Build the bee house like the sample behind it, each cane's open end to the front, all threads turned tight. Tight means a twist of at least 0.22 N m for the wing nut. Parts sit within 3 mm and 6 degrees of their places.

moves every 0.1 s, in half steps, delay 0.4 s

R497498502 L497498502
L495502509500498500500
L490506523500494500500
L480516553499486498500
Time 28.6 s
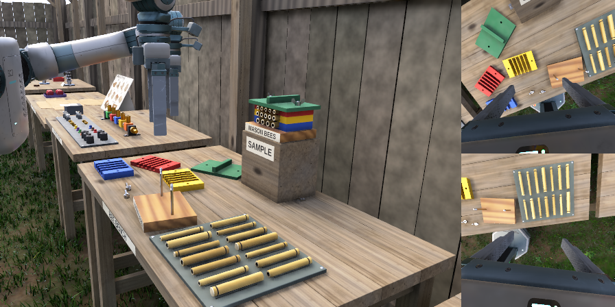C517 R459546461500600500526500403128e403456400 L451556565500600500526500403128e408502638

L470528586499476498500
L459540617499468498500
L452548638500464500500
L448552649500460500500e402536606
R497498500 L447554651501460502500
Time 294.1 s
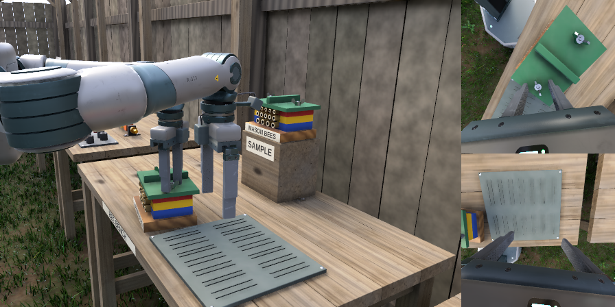C517 R492582443500600500536500407128e437521378 L458598507500600500527500596054e425530586

L498498501500500500460
L498498501500500500468
hold
L498498501499504498500
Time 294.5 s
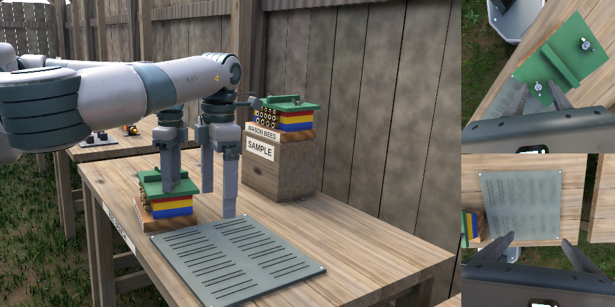C517 R492582443500600500536500407128e437521378 L458598507500600500523500597053e425530586

L498498501499538498500
L497498502500584500500
L497498502500622500500
L497498502500642500500
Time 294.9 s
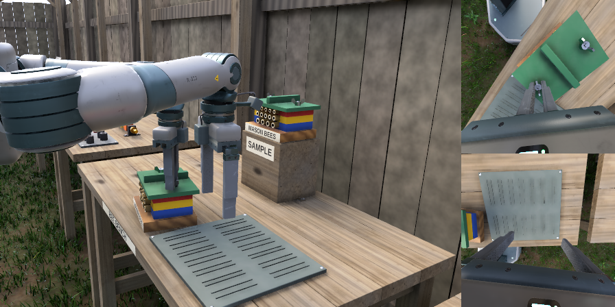C517 R492582443500600500536500407128e437521378 L458598507500600500523500597017e425530585

L497498502500650500500
L497498502500652500500
L498498501500652500500
L498498501500652500500
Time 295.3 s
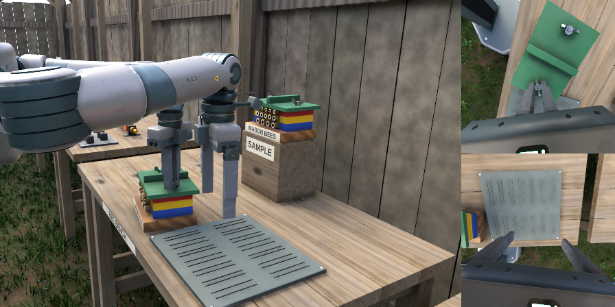C517 R492582443500600500536500407128e437521378 L458598507500600500570500571017e425530586

L498498501500652500500
L498498501500654500500
L498498501500654500500
L498498501500654500500
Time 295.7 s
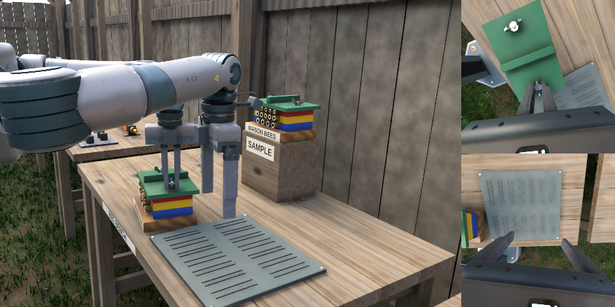C517 R492582443500600500536500407128e437521378 L458598507500600500600500495017e425530586

L498498501500652500500
L498498501500652500500
L498498501502642499500
L498498501502602499500
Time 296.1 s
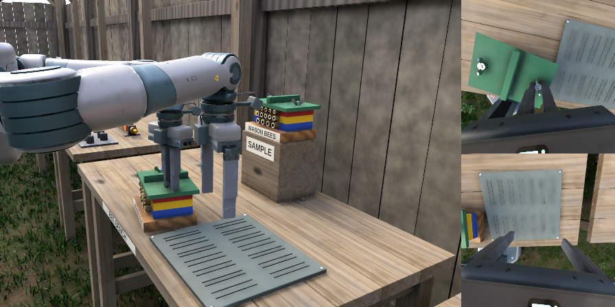C517 R492582443500600500536500407128e437521378 L458598507500600500562500422017e425529586

L498498501502546499537
L498498501500470500500
L498498501500410500500
L496498501500370500500
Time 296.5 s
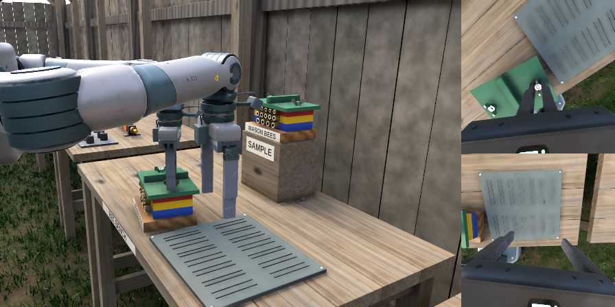C517 R492582443500600500536500407128e437521378 L458598507500600500490500401017e425529586

L497498502500354500500
L496498501500350500500
L498498501500348500500
L498498501500348500500
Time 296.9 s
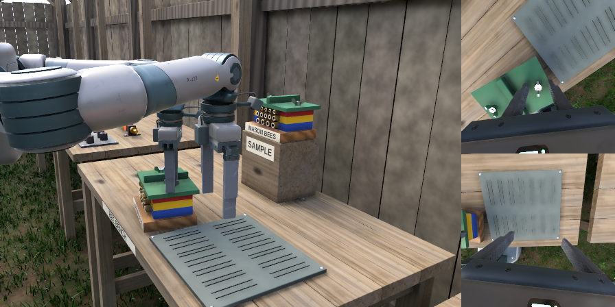C517 R492582443500600500536500407128e437521378 L458598507500600500521500402054e425529586

L497498500499348498500
L496498501499348498500
L496498501499348498500
L497498502500348500500e501512494
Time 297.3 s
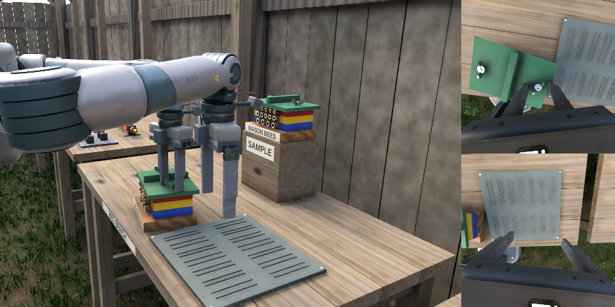C517 R492582443500600500536500407128e437521378 L458598507500600500586500450054e425529586

L498498501500348500500
L498498501500346500500
L496500501500346500500
L497498502500368500500
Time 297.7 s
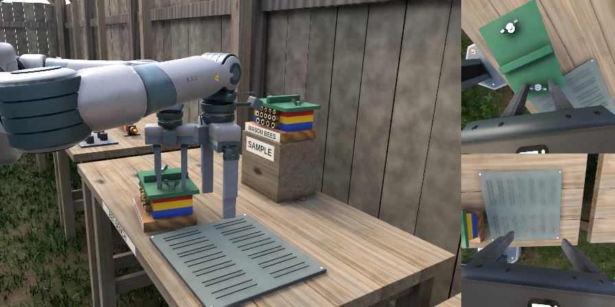C517 R492582443500600500536500407128e437521378 L458598507500600500595500531054e425529586

L497496502500414500500
L498496501499456498500
hold
hold
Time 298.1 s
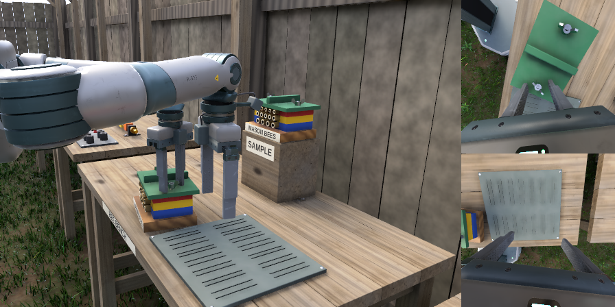C517 R492582443500600500536500407128e437520378 L458599507500600500541500591054e425531586

L496498501500500500500
L496498501500502500460
L496498501500502500460
L498498501500500500462
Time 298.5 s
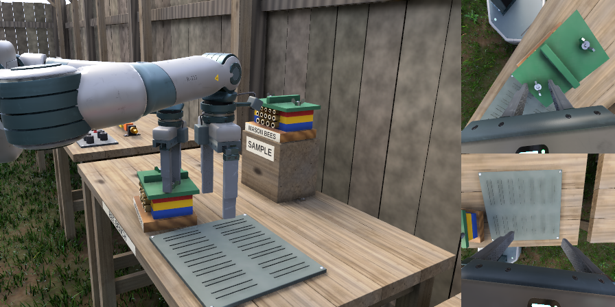C517 R492582443500600500536500407128e437520378 L458598507500600500523500597054e425531586

L498498501
L498498501500504500500
L498498501500542500500
L498498501500588500500
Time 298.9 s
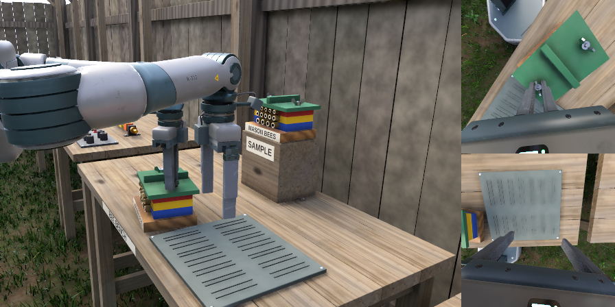C517 R492582443500600500536500407128e437520378 L458598507500600500523500597017e425531586

L498498501500626500500
L498498501500644500500
L498498501502650499500
L498498501502652499500
L498498501500652500500
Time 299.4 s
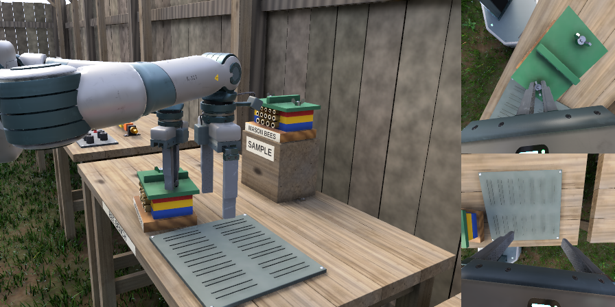C517 R492582443500600500536500407128e437520378 L458598507500600500548500588017e425531586

L498498501500652500500
L498498501500652500500
L498498501500654500500
L498498501500654500500
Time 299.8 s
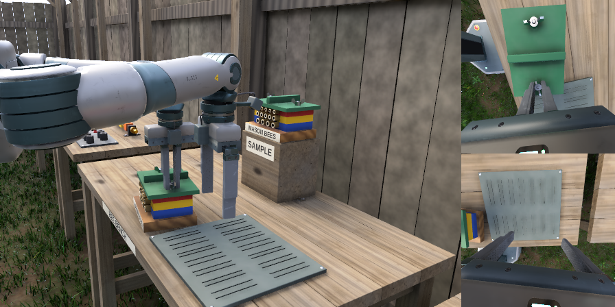C517 R492582443500600500536500407128e437520378 L458598507500600500597500524017e425530586

L498498501500654500500
L498498501500652500500
L498498501500652500500
L498498501500638500500
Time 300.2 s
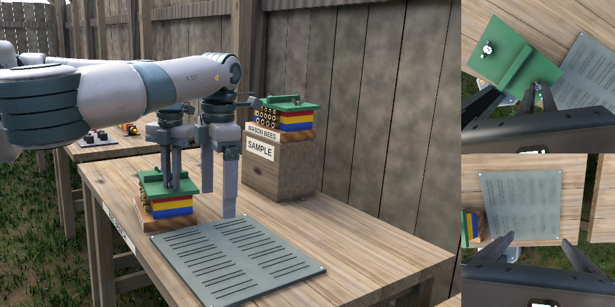C517 R492582443500600500536500407128e437520378 L458598507500600500582500443017e425529586

L498498501500596500500
L498498501500538500537
L498498501500464500500
L498498501500406500500
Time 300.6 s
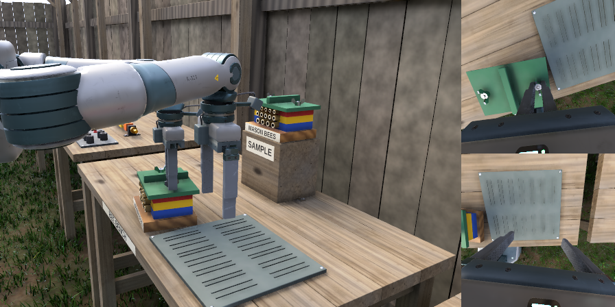C517 R492582443500600500536500407128e437520378 L458598507500600500512500401017e425528586

L496498501500370500500
L496498501499356498500
L496498501499352498500
L497498502500350500500
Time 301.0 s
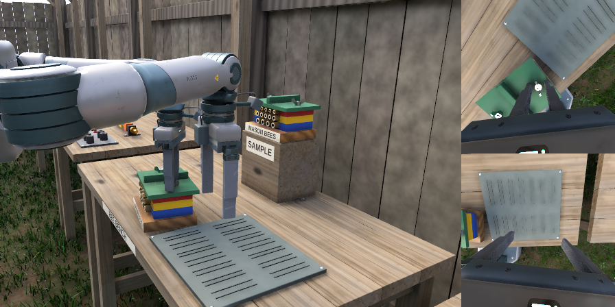C517 R492582443500600500536500407128e437520378 L459598507500600500496500400054e425528586

L497498502500348500500
L497498500500348500500
L497498500500348500500
L497498500500350500500e501512494
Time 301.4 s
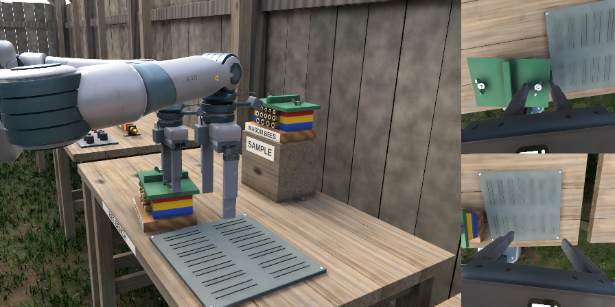C517 R492582443500600500536500407128e437520378 L458598507500600500567500426054e425529586

L497498502500350500500
L497498502499350498500
L497498502499348498500
L497498502500348500500
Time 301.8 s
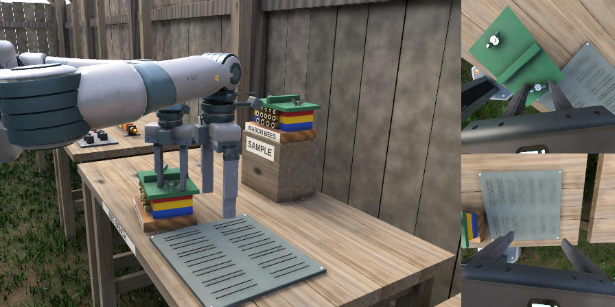C517 R492582443500600500536500407128e437520378 L458598507500600500600500501054e425529586

L497498500500348500500
L497496500500362500500
L497496500500404500500
hold
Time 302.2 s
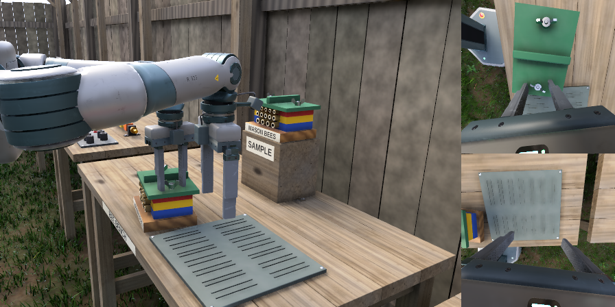C517 R492582443500600500536500407128e437521378 L458598507500600500566500575054e425530586

hold
hold
hold
L498498501500500500460
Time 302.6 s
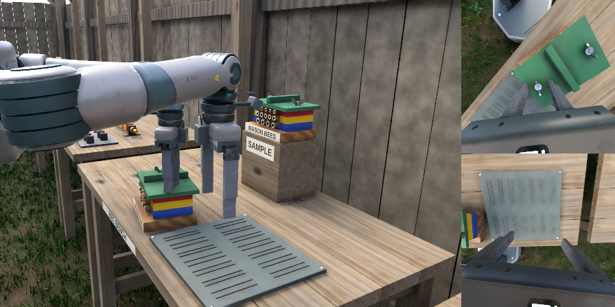C517 R492582443500600500536500407128e437521378 L458598507500600500503500600054e425531586

L498498501500500500460
L498498501500500500462
hold
L497498502499502498500
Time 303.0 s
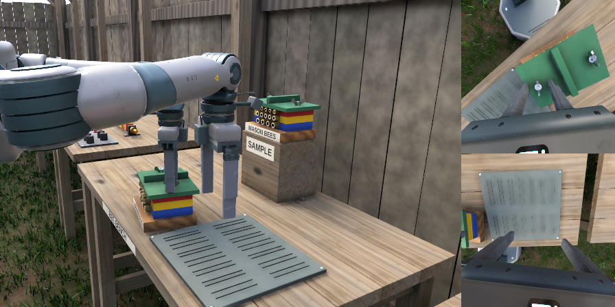C517 R492582443500600500536500407128e437521378 L458598507500600500499500600054e425531586

L497498502499534498500
L498498501500580500500
L498498501500620500500
L498498501500640500500
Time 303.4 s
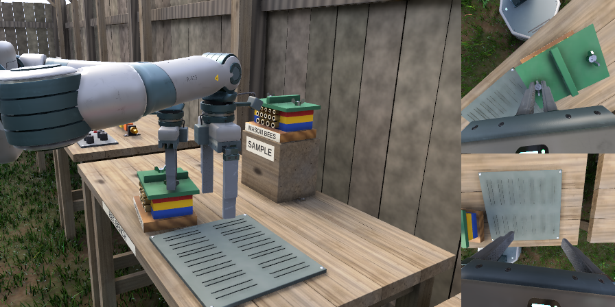C517 R492582443500600500536500407128e437521378 L458598507500600500499500600017e425531586

L498498501499648498500
L497498502499652498500
L497498502500652500500
L497498502500652500500
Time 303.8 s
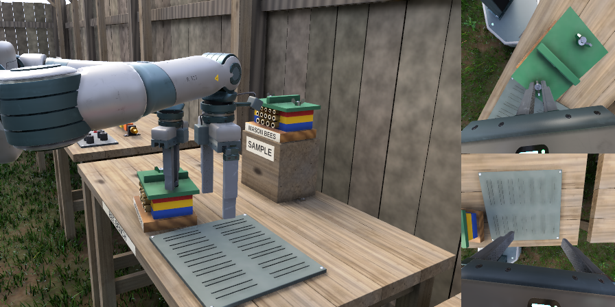C517 R492582443500600500536500407128e437521378 L458598507500600500549500587017e425530586

L497498502500652500500
L498498501500654500500
L498498501500654500500
L498498501500654500500
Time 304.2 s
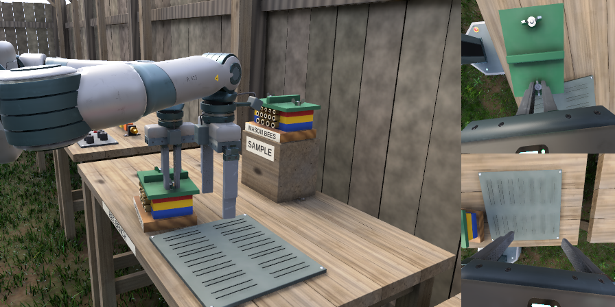C517 R492582443500600500536500407128e437521378 L458598507500600500598500521017e425530586

L498498501500652500500
L498498501500652500500
L498498501500644500500
L498498501500606500500
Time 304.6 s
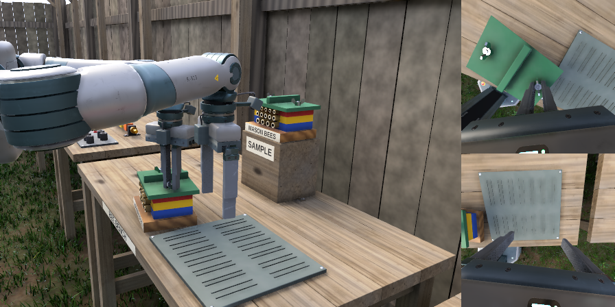C517 R492582443500600500536500407128e437521378 L458598507500600500581500441017e425529586

L498498501500554500537
L498498501500478500500
L498498501500414500500
L498498501500372500500
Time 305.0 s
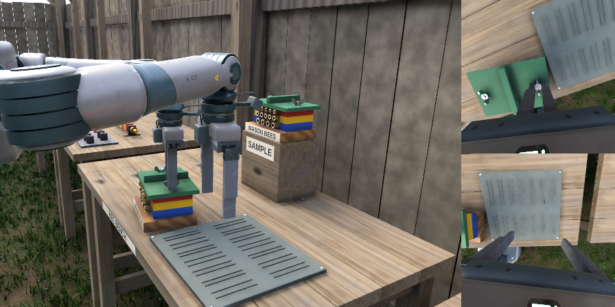C517 R492582443500600500536500407128e437521378 L458598507500600500515500401017e425529586

L497498500499356498500
L496498501499350498500
L496498501500348500500
L497498502500348500500
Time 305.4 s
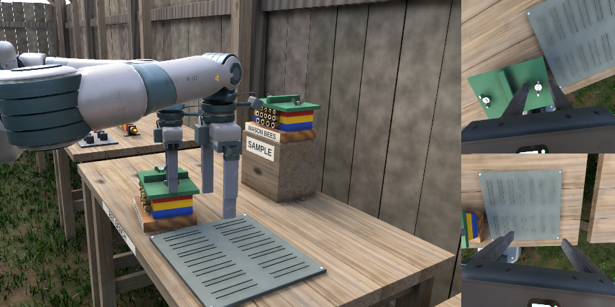C517 R492582443500600500536500407128e437521378 L458598507500600500542500409054e425529586

L498498501500348500500
L498498501500348500500
L497498500499348498500e500510497
L496498501499348498500
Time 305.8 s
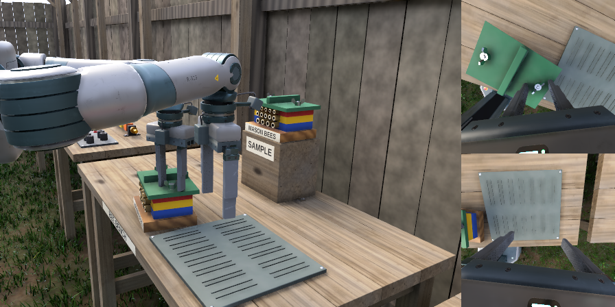C517 R492582443500600500536500407128e437521378 L458598507500600500596500471054e425529586

L496498501500348500500
L497498502500348500500
L497498502500346500500
L498498501500364500500
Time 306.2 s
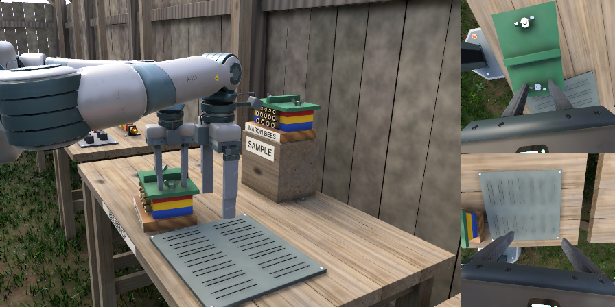C517 R492582443500600500536500407128e437521378 L458598507500600500586500552054e425530586

L498498501500408500500
hold
hold
hold
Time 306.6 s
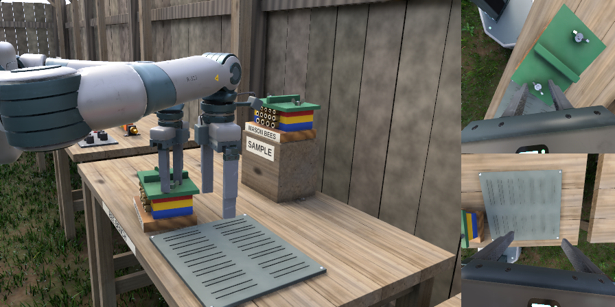C517 R492582443500600500536500407128e437521378 L458598507500600500519500598054e425530586

hold
L496498501499500498460
L496498501499500498460
L497498502500500500460
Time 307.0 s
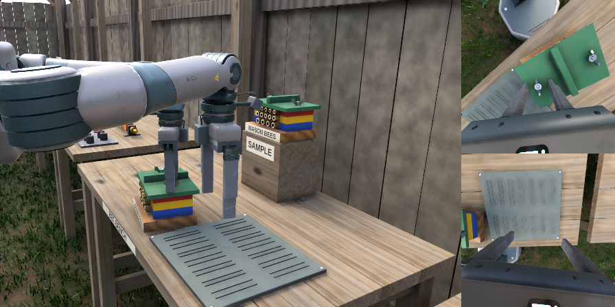C517 R492582443500600500536500407128e437521378 L459598507500600500499500600054e425531586

L497498502500500500486
hold
hold
L498498501500502500500
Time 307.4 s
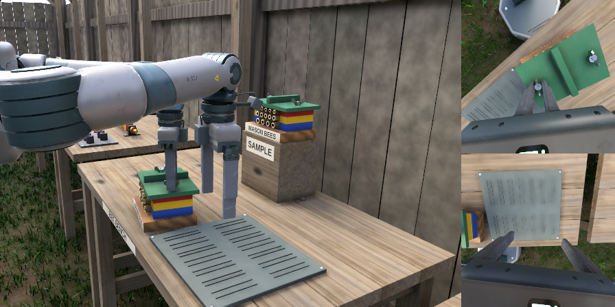C517 R492582443500600500536500407128e437521378 L458598507500600500499500600017e425531586

L498498501500538500500
L498498501500584500500
L498498501500624500500
L498498501500642500500
L498498501500648500500
L498498501500652500500
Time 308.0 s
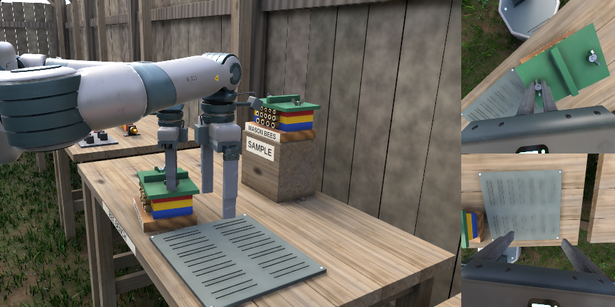C517 R492582443500600500536500407128e437521378 L458598507500600500508500600017e425530586

L498498501500652500500
L498498501500652500500
L498498501500652500500
L498498501500652500500
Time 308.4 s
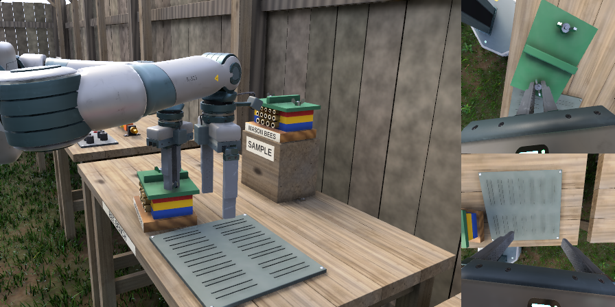C517 R492582443500600500536500407128e437521378 L458599507500600500575500566017e425530586

L498498501500654500500
L498498501500654500500
L498498501500654500500
L498498501500652500500
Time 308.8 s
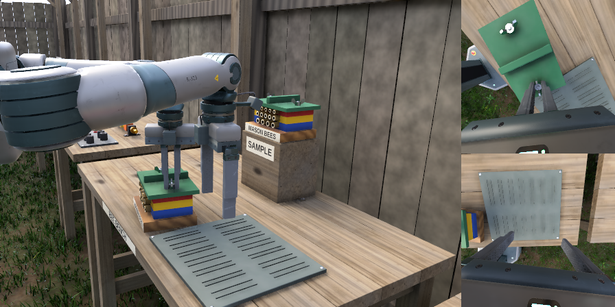C517 R492582443500600500536500407128e437521378 L458599507500600500599500488017e425529586

L498498501500642500500
L498498501500600500500
L498498501500546500537
L498496501500470500500
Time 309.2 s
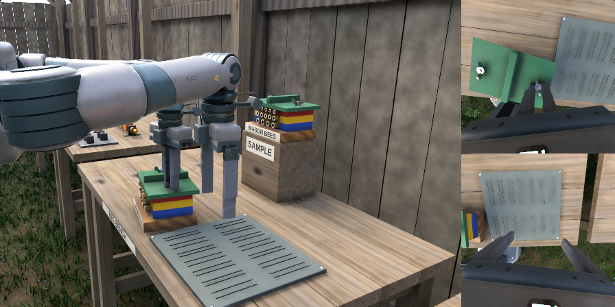C517 R492582443500600500536500407128e437521378 L458599507500600500556500417017e425529586

L498496501500410500500
L498496501500370500500
L497498502500354500500
L496498501500350500500
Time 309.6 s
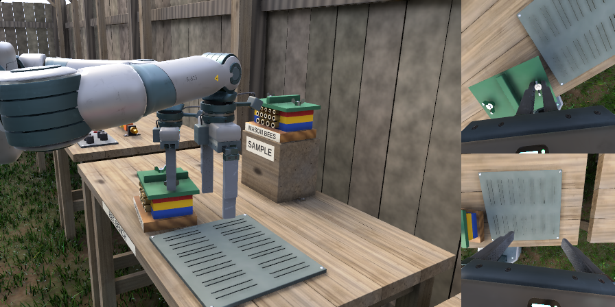C517 R492582443500600500536500407128e437521378 L458599507500600500509500400047e425529586

L496498501500348500500
L497498500499348498500
L498498501499348498500e500514497
L498498501500348500500
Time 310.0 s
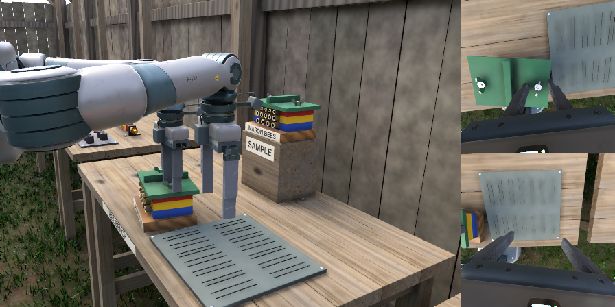C517 R492582443500600500536500407128e437521378 L458598507500600500569500428054e425529586

L497498502500348500500
L496500501500348500500
L497498502500348500500
L498498501500348500500
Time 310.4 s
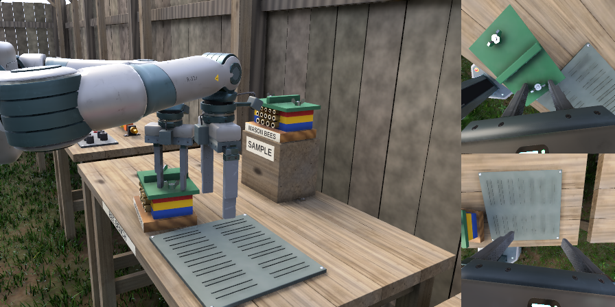C517 R492582443500600500536500407128e437521378 L459598507500600500600500504054e425530586

L498496501500348500500
L498498501500368500500
L497498500500412500500
hold
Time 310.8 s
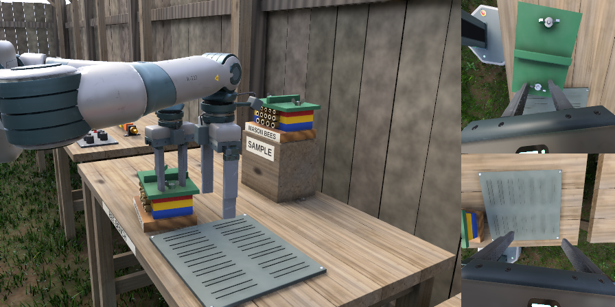C517 R492582443500600500536500407128e437520378 L458598507500600500564500577054e425531586

hold
hold
hold
L497498502499500498460
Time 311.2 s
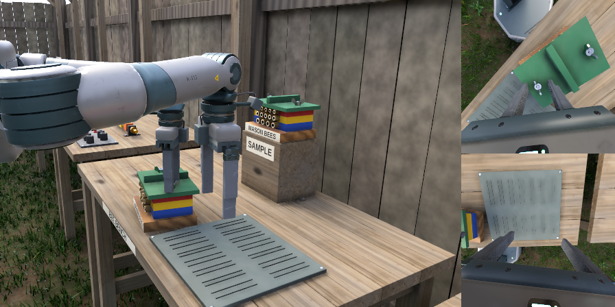C517 R492582443500600500536500407128e437520378 L459598507500600500502500600054e425531586

L497498502499500498460
L497498502500500500460
L496496501500500500489
L496496501500506500500
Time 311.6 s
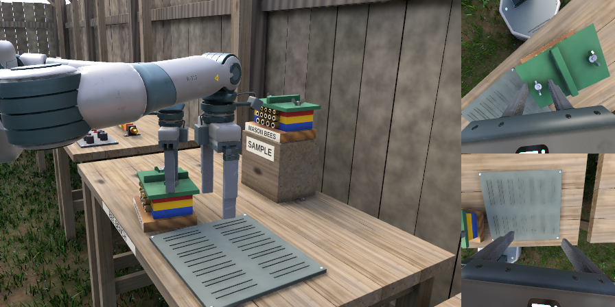C517 R492582443500600500536500407128e437520378 L458598507500600500499500600054e425531586

L496496501502542499500
L497498502502588499500
L497498502500626500500
L497498502500644500500
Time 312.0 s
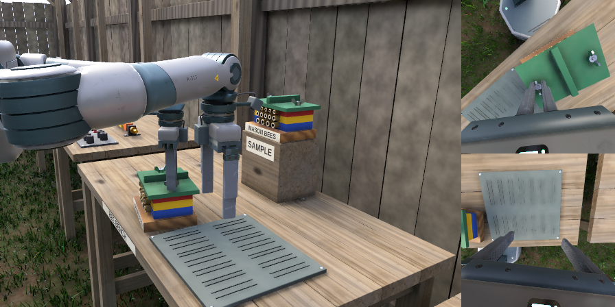C517 R492582443500600500536500407128e437520378 L458598507500600500499500600017e425531586

L497498502500650500500
L497498502500652500500
L497498502500652500500
L497498502500652500500
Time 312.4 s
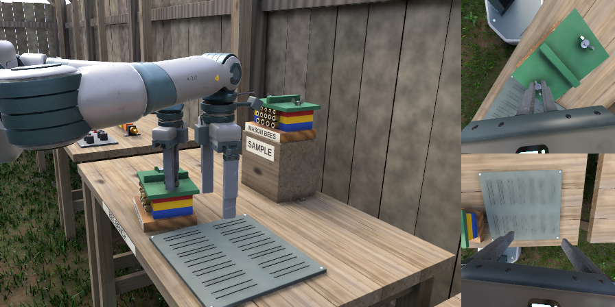C517 R492582443500600500536500407128e437520378 L458599507500600500544500590017e425531586

L497498502502652499500
L497498502502652499500
L498498501502652499500
L500498503502654499500
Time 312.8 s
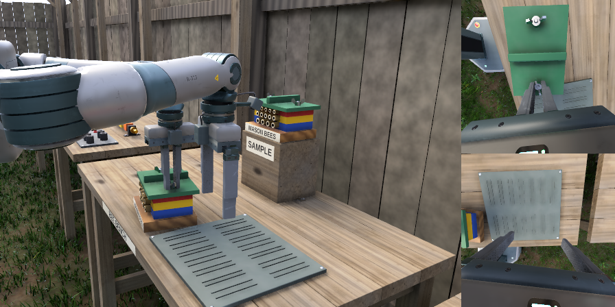C517 R492582443500600500536500407128e437520378 L458599507500600500596500527016e425530586

L500498503500654500500
L500498503500654500500
L500498503500638500500
L500498503502596499500
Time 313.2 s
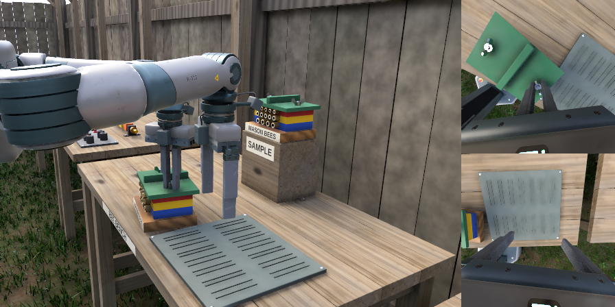C517 R492582443500600500536500407128e437520378 L458599507500600500584500446016e425529586

L500496503502538499538
L498496501502464499500
L498496501500406500500
L497498500499368498500
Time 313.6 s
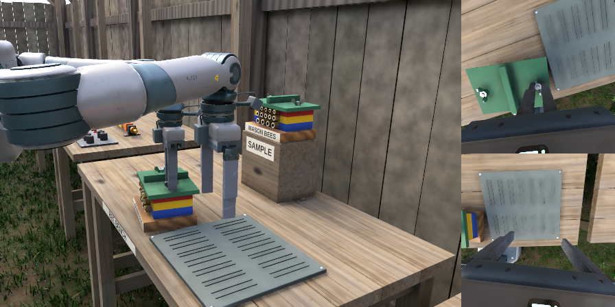C517 R492582443500600500536500407128e437520378 L458599507500600500519500402016e425529586

L497498500499354498500
L497498500499350498500
L497498500500348500500
L497498502500348500500
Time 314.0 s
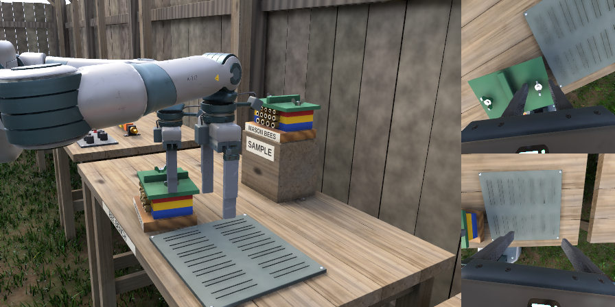C517 R492582443500600500536500407128e437520378 L458598507500600500536500407054e425528586

L497498502500348500500
L497498502499348498500
L497498500499348498500
L497498500499348498500e500512497
